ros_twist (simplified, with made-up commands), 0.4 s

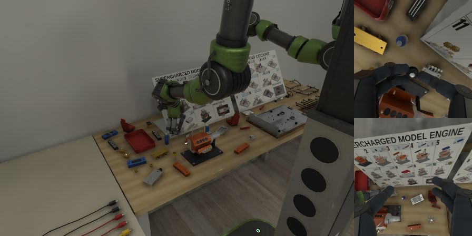R 497 -75 1081, 46 8 -88, 3 -100 -7, 73, tips 0 -46 145, 12 44 147, -12 44 147. L 451 169 847, -7 -5 -100, 51 -86 1, 14, tips 0 16 129, 12 -15 130, -12 -14 131. Base. Camera -310 622 1421, 75 -44 -50, -52 -85 -3

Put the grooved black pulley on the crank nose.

right_twist: {linear: {x: -0.177, y: 0.043, z: -0.174}, angular: {x: -0.06, y: 0.31, z: 0.24}}
right_gripper: {position: 0.074}
right_thumb: {thumb_x: 0.000, thumb_y: 0.000, thumb_z: 0.000}
right_index: {index_x: 0.000, index_y: 0.000, index_z: 0.000}
right_middle: {middle_x: 0.000, middle_y: 0.000, middle_z: 0.000}
left_twist: {linear: {x: 0.017, y: 0.163, z: 0.054}, angular: {x: 0.16, y: -0.06, z: -0.60}}
left_gripper: {position: 0.000}
left_thumb: {thumb_x: 0.000, thumb_y: 0.000, thumb_z: 0.000}
left_index: {index_x: 0.000, index_y: 0.000, index_z: 0.000}
left_middle: {middle_x: 0.000, middle_y: 0.000, middle_z: 0.000}
cmd_vel: {linear: {x: 0.000, y: 0.000}, angular: {z: 0.000}}
